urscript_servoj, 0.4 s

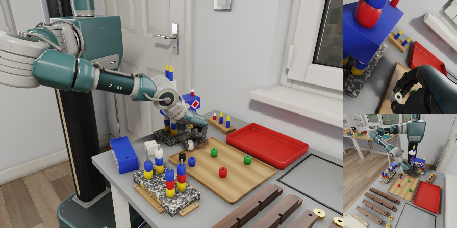R joints 97 42 -114 104 100 -33 -16, 515 -27 41, 1 1 -100, 35 94 2, 14, tips 15 33 124, 23 63 125, 6 60 125, -10 40 61, -21 40 55. Torso joints 565. Camera 876 -627 457, -53 74 -41, 82 58 -1
servoj([1.6852, 0.7412, -1.9927, 1.8129, 1.7444, -0.5681, -0.2826])
rq_move(219)
set_thumb([0.015, 0.033, 0.124])
set_index([0.023, 0.063, 0.125])
set_middle([0.006, 0.060, 0.125])
set_ring([-0.010, 0.040, 0.061])
set_little([-0.021, 0.040, 0.055])
set_torso([0.565])

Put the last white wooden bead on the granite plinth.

servoj([1.8284, 0.8589, -2.0613, 1.9570, 1.4937, -0.5854, 0.1917])
rq_move(254)
set_thumb([0.016, 0.045, 0.120])
set_index([0.022, 0.056, 0.123])
set_middle([0.006, 0.055, 0.123])
set_ring([-0.009, 0.041, 0.057])
set_little([-0.021, 0.041, 0.052])
